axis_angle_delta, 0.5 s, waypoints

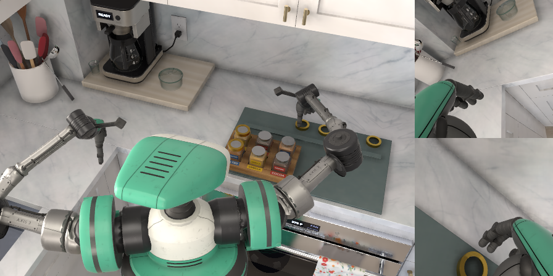R 617 -487 61, -1 1 -100, 90 -43 -2, 61, tips 15 9 124, 24 85 126, 6 85 125, -10 40 66, -22 39 59. L 392 227 222, 0 0 -100, -100 0 0, 96, tips 15 12 123, 21 -106 124, 4 -106 125, -13 -107 122, -28 -104 102. Base. Camera -659 -8 1258, 71 -7 -70, -11 -99 -2

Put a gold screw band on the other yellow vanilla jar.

right position: 0.4 -1.1 -0.8; rotation: -0.22 -0.96 -0.18 0.4; gripper: 6.1; thumb: 0.0 0.0 0.0; index: 0.0 0.0 0.0; middle: 0.0 0.0 0.0; ring: 0.0 0.0 -0.1; little: 0.0 0.0 0.0
left position: 0.0 0.0 0.0; rotation: 0.20 -0.98 -0.09 0.2
base: 0.0 0.0 0.0
